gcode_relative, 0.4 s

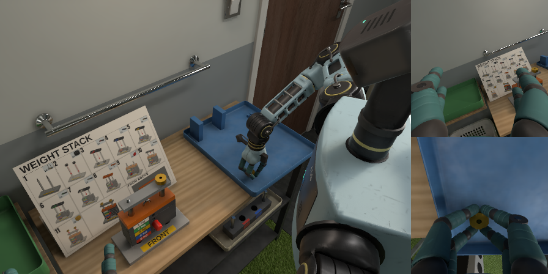R 269 -335 30, 0 0 -100, -51 -86 0, 1, tips 20 -8 129, 19 9 129, -19 7 129, -19 -10 130. L 444 321 417, 77 -63 -7, -62 -72 -32, 112, tips 19 66 131, 19 -66 131, -19 -66 131, -19 66 131. Base. Camera 190 451 871, 24 -71 -66, -94 -34 3

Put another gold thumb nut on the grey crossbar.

T1 G91 G1 X0.2 Y0.9 Z46.7 A0.0 B0.0 C0.0 S0.0
T1 M100 (index) 0.0 0.5 0.9
T1 M100 (middle) 0.0 -0.3 1.1
T2 G91 G1 X-0.3 Y0.1 Z0.1
